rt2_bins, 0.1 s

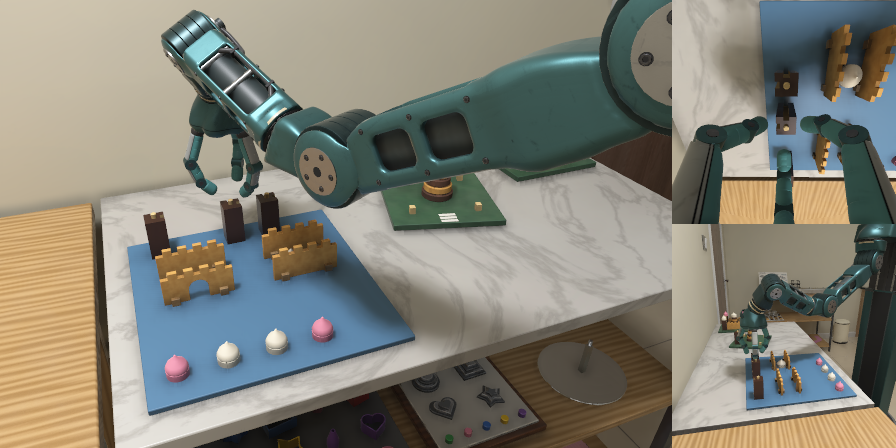R 667 62 112, 0 -1 -100, -71 71 -1, 45, tips 0 -31 152, 27 15 152, -26 15 152. Base. Camera -66 398 514, 69 -51 -52, -60 -80 0

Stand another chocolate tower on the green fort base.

0 128 129 127 128 128 128 178 128 128 128 128 128 128 128 128 128 128 128 128
